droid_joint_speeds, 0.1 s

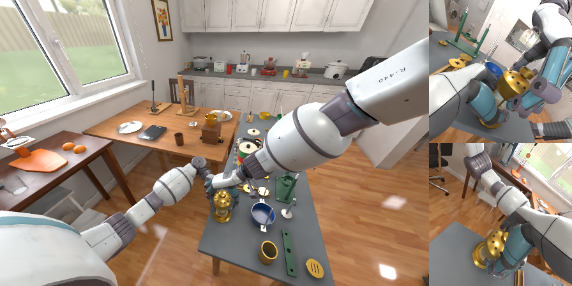R joints 140 -6 -146 103 41 15 58, 531 205 125, 1 0 -100, -23 97 0, 101, tips 22 -2 153, 29 119 155, 6 118 155. L joints 38 32 -15 83 106 -98 -16, 532 201 52, -76 -51 -40, -56 83 0, 48, tips 21 -20 153, 29 -88 154, 5 -90 154. Torso joints 481. Base. Camera 189 45 700, 70 41 -59, 51 -86 0

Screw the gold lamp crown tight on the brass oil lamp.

[-0.15, -0.08, 0.11, -0.51, -1.57, 1.05, 0.30, 0.15, 0.000, 0.000, 0.000, 0.000, 0.000, 0.000, 0.000, 0.000, 0.000, 0.01, 0.01, 0.01, 0.03, 0.01, 0.00, 0.02, 0.72, 0.000, 0.000, 0.000, 0.000, 0.000, 0.000, 0.000, 0.000, 0.000, -0.009, 0.000, 0.000, 0.00]
